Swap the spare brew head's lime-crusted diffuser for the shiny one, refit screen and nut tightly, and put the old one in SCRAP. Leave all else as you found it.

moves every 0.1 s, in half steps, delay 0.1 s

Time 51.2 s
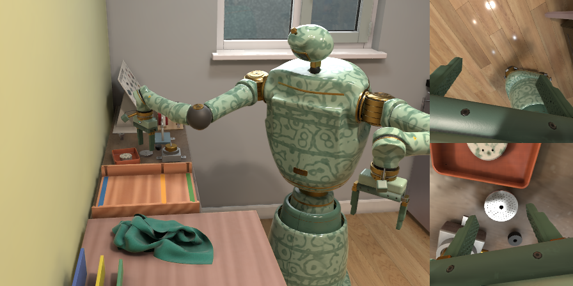C523 R432686683500600500433500574071e489636639 L612662512499600500418499557110e673617550

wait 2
R498514500
R498530500e501516504
R498536500
R500532500
R500520502
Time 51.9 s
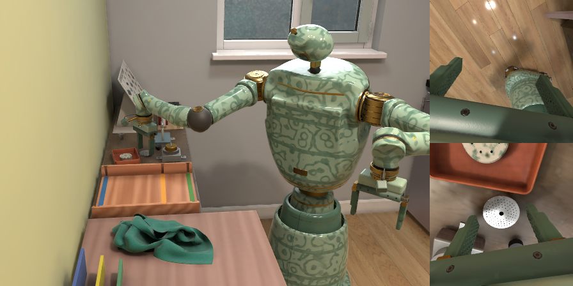C523 R431691683500600500432500574071e489639640 L612662512499600500418499557110e673617550

hold
hold
hold
R502498500498500500460
R502498500498500500460
R500500500500500500460
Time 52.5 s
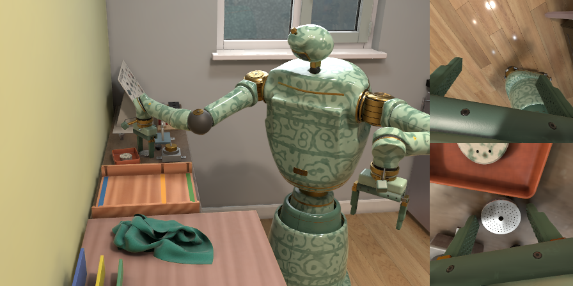C523 R431694683500600500433500574062e489641640 L612662512499600500418499557110e673617550

R500500500500500500490
R500492502500500500490
R500480502500500500490
R500456500
R502430500
